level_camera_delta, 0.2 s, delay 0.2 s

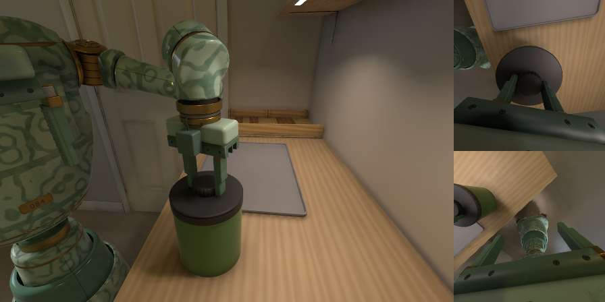R -231 115 174, 0 100 0, -56 0 -83, 110. L -41 220 309, 1 100 -2, 88 -2 -47, 48. Camera 392, -1 45 89, 100 2 0

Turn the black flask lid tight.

R501500500500500500500 L499499501501500501490
